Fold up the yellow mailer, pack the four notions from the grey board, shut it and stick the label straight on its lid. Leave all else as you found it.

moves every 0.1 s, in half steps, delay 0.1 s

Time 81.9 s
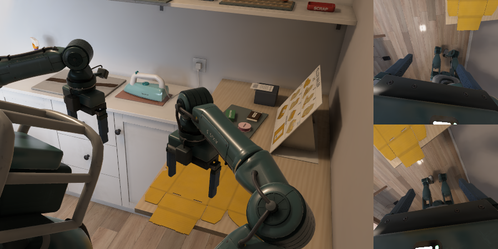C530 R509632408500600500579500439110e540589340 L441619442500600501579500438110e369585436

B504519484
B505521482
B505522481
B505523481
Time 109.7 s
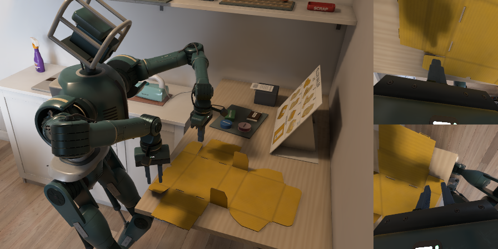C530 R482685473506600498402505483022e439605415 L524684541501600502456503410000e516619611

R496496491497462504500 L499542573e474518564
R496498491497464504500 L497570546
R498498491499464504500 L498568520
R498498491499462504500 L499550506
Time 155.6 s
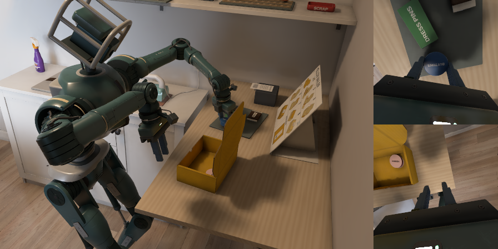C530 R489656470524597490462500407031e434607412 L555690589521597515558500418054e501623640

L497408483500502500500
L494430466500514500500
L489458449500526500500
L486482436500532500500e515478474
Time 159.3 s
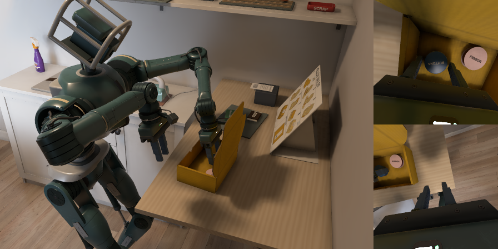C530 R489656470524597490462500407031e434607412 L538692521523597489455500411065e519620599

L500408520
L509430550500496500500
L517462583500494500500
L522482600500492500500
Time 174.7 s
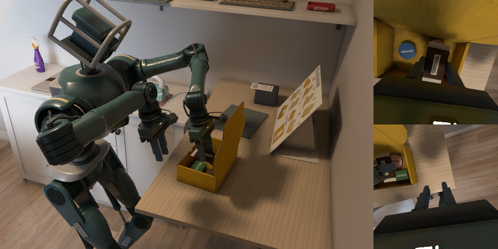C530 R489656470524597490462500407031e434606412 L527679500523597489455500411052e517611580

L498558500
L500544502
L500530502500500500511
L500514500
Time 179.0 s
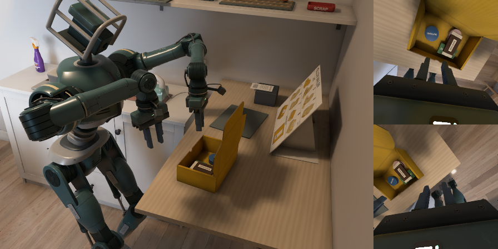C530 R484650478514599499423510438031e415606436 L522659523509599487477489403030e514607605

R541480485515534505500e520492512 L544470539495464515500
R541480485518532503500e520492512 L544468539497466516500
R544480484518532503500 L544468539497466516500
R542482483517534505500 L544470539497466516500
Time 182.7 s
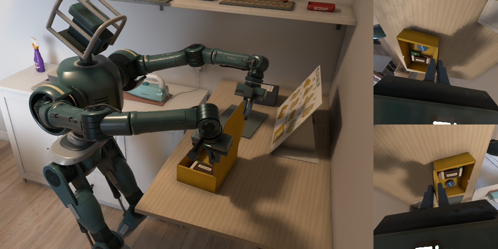C530 R531657469518590539410499545007e446616451 L563656535480591463589502455003e518618603

hold
R500500500500502500500 L500500500500496500500
R497500504498516500500 L496500501500484500500e497488526
R493500507498530500500 L489500504500470500500
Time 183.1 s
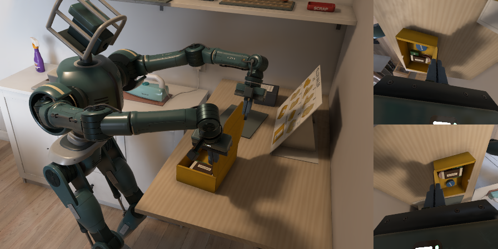C530 R530657469518590539411498546002e446616451 L563656535481591462590501457002e518618604

R488500510498536500500 L485500505502464500500
R488500510498536500500 L485500503502464502500
R488500510500536500500 L486500501502464502500
R490502510500538500500 L484500501502464502500
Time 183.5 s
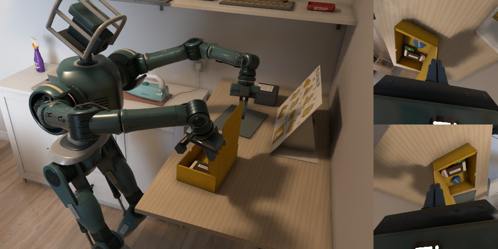C530 R528657471528591532427498568002e439613446 L560656536492591459598500482002e517615614

R492502511498538500500 L484500499502462502500
R494502511498536500500 L486502499502462502500
R494502511500536500500 L486502497502464502500
R496502511500536500500 L486502497502464502500e488476510
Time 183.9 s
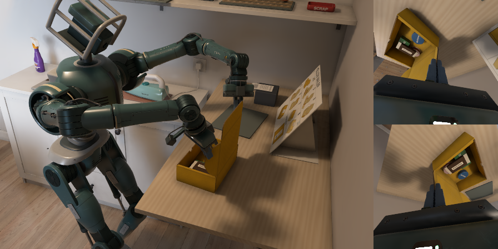C530 R526657473535591523448499585002e433609444 L557656536504591458599500510002e515611621

R496502511500536500500 L487502495502464502500
R495502513500536500500 L487502495502462502500
R497502514498538500500 L487502495502462502500
R497504514498538500500e500466520 L485502495500464500500
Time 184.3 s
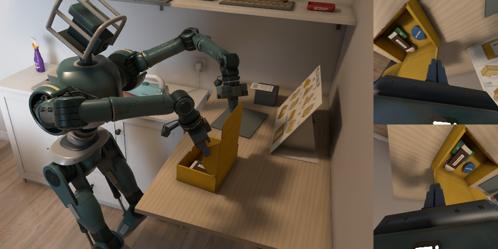C530 R525657476540591512473499596002e431604445 L554656535516591461593500537002e512606623

R497504516498536498500 L485504495500464500500
R495504515497536495500 L485504493498464498500
R495506517497536493500 L483506493497464495500
R495506517497534493500 L483506495495464495500
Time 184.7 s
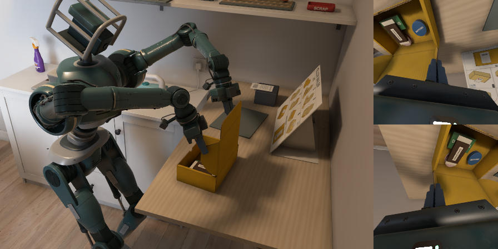C530 R524657479545589499501501600002e431597449 L551657534529589465580498561002e510601623

R495508517498534491500 L483508495495466495500
R495508517498534489500 L483508495493466495500
R495510517498534487500 L481510494491466492500e496490487
R495512517496534487500e514480531 L481512494491466492500e499492484
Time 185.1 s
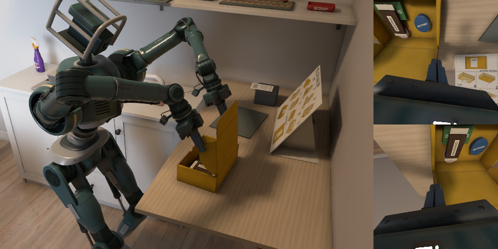C530 R522658483550585485526502596002e431591455 L547658533543585469561497579002e507595621

R495512517497532485500e518492524 L483512495489468492500
R495514517497530483500e518494524 L483514495488470490500
R489518514494522478500e514492523 L482518501486478485500e504504489
R486522512490512476500e514500513 L478522506486488479500e516522503
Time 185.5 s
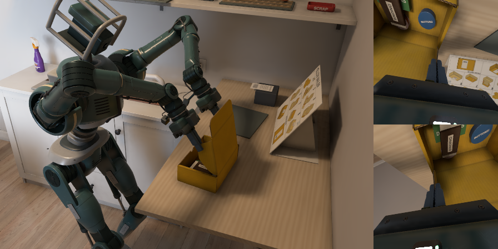C530 R520661487556577470548499588002e434587461 L543660532558577473541500591002e506592617

R482526511487504473500e518514501 L480526508486496475500e517528505
R482528509485502471500e524520502 L480530508485498473500e522536502
R484528507485502473500e528518511 L482530509487500473500e526546501
R487526506486500475500e532518516 L486526508488500477500e523542494
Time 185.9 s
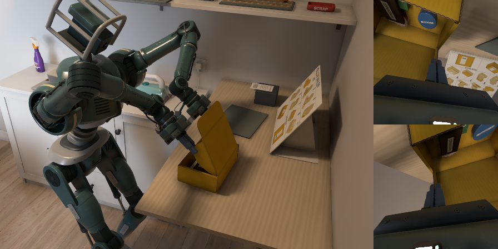C530 R516666489571559462550496587002e438589462 L538665534574558467539503592002e509598618

R493518505491500484500 L491518504492500486500e514526492
R498512502495502493500 L494512501497500495500
R500506502 L496506499500500500500
R500504500
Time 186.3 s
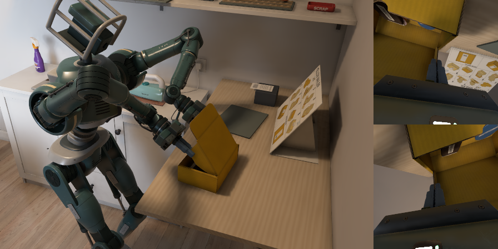C530 R515668490577548459550495587002e442592464 L537668535580547464539504592002e513604616

R500502500500500502500
hold
hold
L500500500500500500500
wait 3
R500502498 L500500500500500500514
R501502496 L493498503502502502500
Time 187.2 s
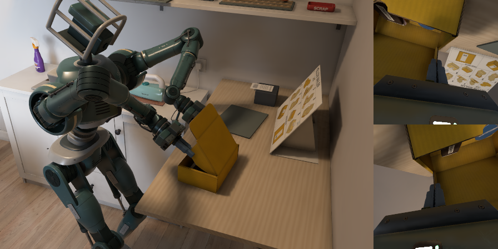C530 R515669490577548459549495587002e443592464 L537668535581547464539504592002e513604616

L464490518510508512500
L441480534518512522500e471460547
L472466552518508526500e459462578
L518456556515502527484e462486597
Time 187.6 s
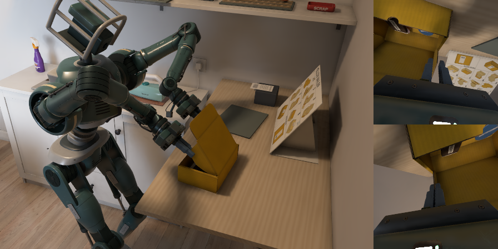C530 R515668490578548459549495587002e442592464 L529665540573558464544500590016e510600621

L538440536513500529500
L537424509513500527500
L532416490513500527500
L528420483513500527500
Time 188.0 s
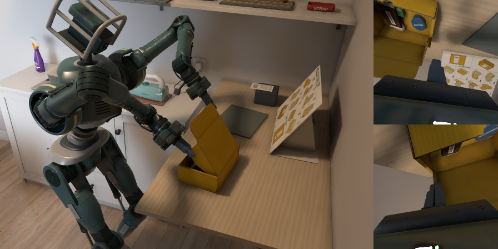C530 R515668490577548459549496587002e442592464 L536650546560575471544500590000e503596635

L513434466512502525500
L494454444510502520500
L475478426507500516500e501470417
L461496417506500513500
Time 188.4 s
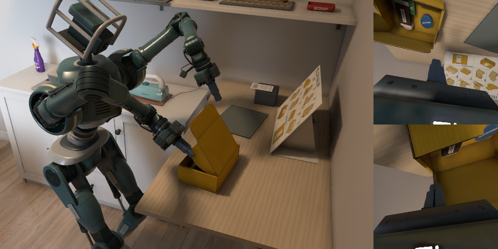C530 R515668490577548459549496587002e442592464 L538637536545586477545500589000e503590625

L455502414506500511500
L456506421504500511500
L459514458
L462522499
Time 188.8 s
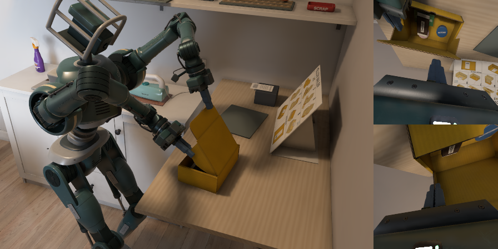C530 R515668490577548459549496587002e442592464 L528638520538591481545500589000e502587606

L466530518500500500500
L468536516
R500502498 L473544513
L480550510e504502503
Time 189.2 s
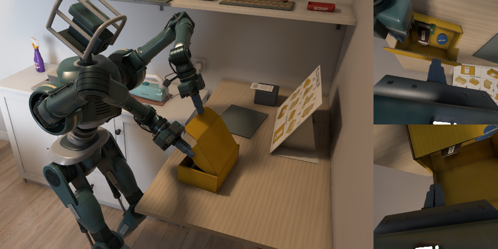C530 R515669490578547459549495587002e443592464 L521644522538590481545500589000e502586607

L491550506
L497544504
L500534502
L500522502
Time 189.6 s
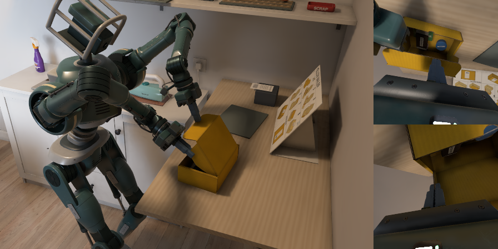C530 R515669490578547459549495587002e443592464 L519653523538590481545500589000e503587607

hold
hold
hold
R500502498499502504514
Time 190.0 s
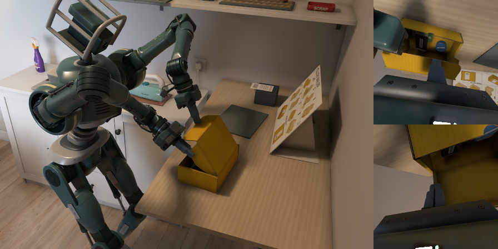C530 R515669490578548459549495587002e443592464 L519655523538590481545500589000e504588606

hold
R502500500502500502500
hold
R482494511501496506500
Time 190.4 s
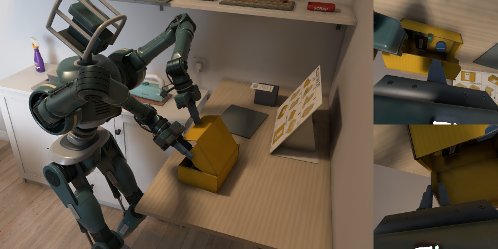C530 R515669490577549458550496587016e443592464 L519655523538591481545500589000e504588606

R448484529503490519500e464466497
R433478510507490530500
R447478456512494533500e407486430 L502502500
R478482423516494532524e401530396
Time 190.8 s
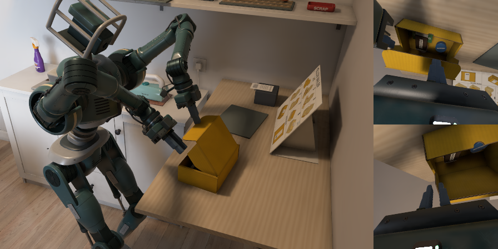C530 R504665491571561464545500589016e435587462 L518655523538591481545500589000e504588606

R507486420520486526500e414554403
R529486430520478522500e436548431
R544484437519476518500
R553484447519474518540
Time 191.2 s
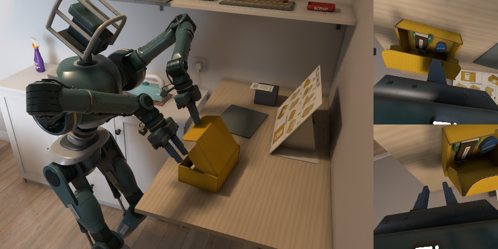C530 R507661475561577482535494594039e416594443 L519655523538591481545500589000e504588606

R556488460519474518540
R560488475521474518540
R560490485521474520540
R562492506519474518532
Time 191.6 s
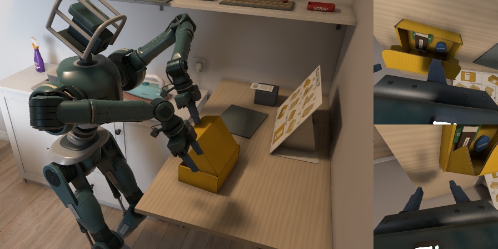C530 R519658467551586506519483597071e418602440 L519655523538591481545500589000e504588606

R563496534517476515500
R562500558518480514500
R561504577516482513500
R557510586514482513500
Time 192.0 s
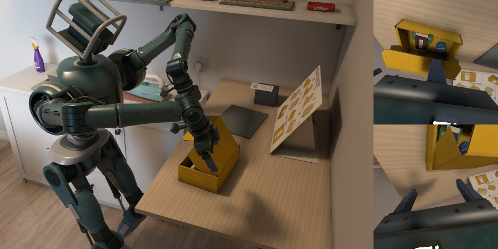C530 R533658475537589526505470595099e435608446 L519655523538591481545500589000e504588606

R554514590514482513500
R543528585514484511500
R529548583512486510500
R517558562509490508500 L498506500
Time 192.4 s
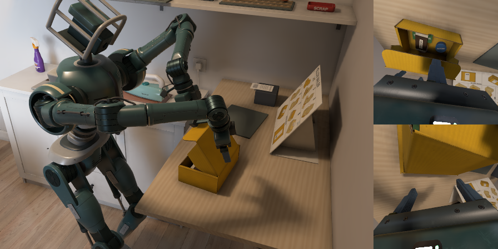C530 R543663494524588540496460592099e453616460 L519655523538591481545500589000e504588606

R507556530 L492514500
R501546504 L484526501
R496538497 L476538498
R496530499 L474546497
